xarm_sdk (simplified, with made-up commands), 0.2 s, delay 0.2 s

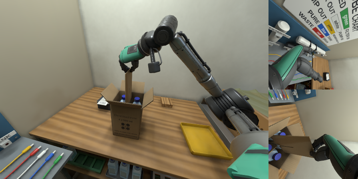R 516 -196 381, 60 -31 -73, 51 86 5, 0, tips 15 40 124, 24 53 124, 5 52 125, -10 42 56, -22 42 51. L 249 481 343, 75 -66 -7, -58 -70 43, 96, tips 15 12 123, 21 -106 124, 4 -106 125, -13 -107 122, -28 -104 102. Base. Head -25 22. Camera 132 -39 496, 80 -39 -46, -42 -91 4
right.set_servo_cartesian([515.9, -196.4, 380.6, 175.8, 42.6, 146.6])
right.set_gripper_position(0)
right.move_thumb(14.9, 40.4, 123.7)
right.move_index(24.1, 52.5, 124.4)
right.move_middle(5.4, 52.2, 125.4)
right.move_ring(-9.9, 42.4, 56.2)
right.move_little(-21.7, 41.7, 51.2)
left.set_servo_cartesian([249.1, 480.5, 343.0, 99.0, -64.5, 40.6])
left.set_gripper_position(850)
left.move_thumb(15.0, 12.0, 123.1)
left.move_index(21.1, -105.7, 124.2)
left.move_middle(4.0, -106.2, 125.3)
left.move_ring(-12.6, -106.9, 121.5)
left.move_little(-28.1, -104.4, 102.2)
base.move(0.0, 0.0, 0.0)
head.move(-24.7, 22.2)

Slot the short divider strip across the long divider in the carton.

right.set_servo_cartesian([515.2, -197.4, 346.4, 175.8, 42.6, 146.6])
right.move_thumb(18.7, 68.8, 109.8)
right.move_index(20.7, 40.3, 118.6)
right.move_middle(4.4, 37.4, 116.7)
right.move_ring(-10.4, 41.9, 56.6)
right.move_little(-21.4, 41.7, 51.2)
left.set_servo_cartesian([248.9, 480.3, 343.1, 99.0, -64.5, 40.5])
base.move(0.0, -0.1, 0.0)
